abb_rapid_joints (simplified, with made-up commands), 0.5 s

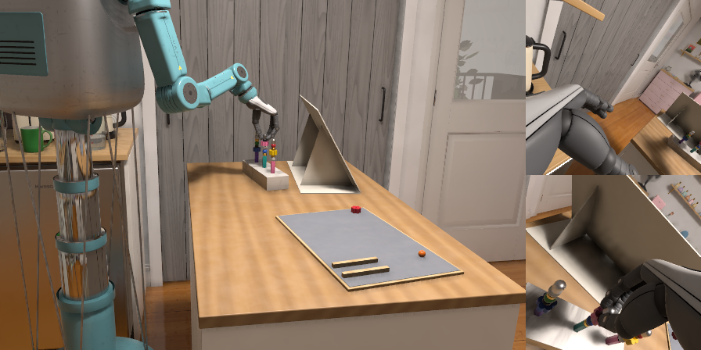R joints 1 13 12 100 -16 -80 53, 389 -453 155, 0 1 -100, 45 -89 -1, 5, tips 15 37 124, 24 56 125, 6 57 125. L joints -19 29 20 111 96 -67 12, 326 253 299, -8 -92 -37, -99 4 12, 96, tips 15 12 123, 21 -106 124, 4 -106 125. Torso joints 586. Base. Camera -1132 -957 463, 91 31 -27, 32 -95 2
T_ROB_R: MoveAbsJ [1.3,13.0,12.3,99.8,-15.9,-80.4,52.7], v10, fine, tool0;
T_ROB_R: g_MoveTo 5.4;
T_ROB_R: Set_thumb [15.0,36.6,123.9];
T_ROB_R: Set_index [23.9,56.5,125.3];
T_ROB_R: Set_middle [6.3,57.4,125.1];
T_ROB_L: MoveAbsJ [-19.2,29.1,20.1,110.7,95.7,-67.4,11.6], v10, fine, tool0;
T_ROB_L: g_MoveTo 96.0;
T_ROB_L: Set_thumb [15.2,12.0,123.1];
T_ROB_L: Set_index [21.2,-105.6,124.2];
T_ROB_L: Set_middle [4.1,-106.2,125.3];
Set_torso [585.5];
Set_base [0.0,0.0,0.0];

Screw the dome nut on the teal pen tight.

T_ROB_R: MoveAbsJ [24.1,6.1,15.1,73.0,-37.1,-106.6,99.6], v300, fine, tool0;
T_ROB_R: g_MoveTo 0.0;
T_ROB_R: Set_thumb [15.9,40.3,122.3];
T_ROB_R: Set_index [23.8,54.5,124.3];
T_ROB_R: Set_middle [6.3,55.4,124.1];
T_ROB_L: MoveAbsJ [-19.2,29.0,20.0,110.7,95.7,-67.3,11.6], v10, fine, tool0;
T_ROB_L: Set_thumb [15.1,11.9,123.1];
